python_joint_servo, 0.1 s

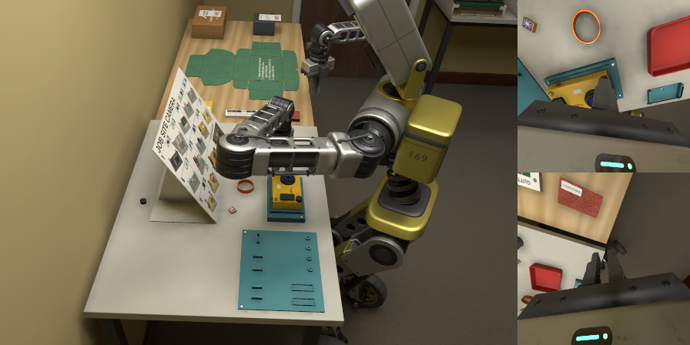R joints 95 69 -90 123 -86 93 -96, 359 -272 124, 0 0 -100, -50 -87 0, 14. L joints 99 44 -104 133 90 -80 87, 304 132 81, 0 0 -100, -2 -100 0, 0. Torso joints 376. Base. Camera -104 1038 942, 34 -66 -67, -87 -49 4
right.servo_j([1.653, 1.201, -1.568, 2.143, -1.504, 1.624, -1.678])
right.gripper.move(0.014)
left.servo_j([1.730, 0.772, -1.806, 2.321, 1.567, -1.400, 1.521])
left.gripper.move(0.000)
torso.move(0.376)
base.move(0.000, 0.000, 0.000)

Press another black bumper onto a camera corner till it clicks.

right.servo_j([1.653, 1.194, -1.569, 2.132, -1.501, 1.627, -1.681])
left.servo_j([1.705, 0.762, -1.859, 2.305, 1.519, -1.357, 1.519])
torso.move(0.375)
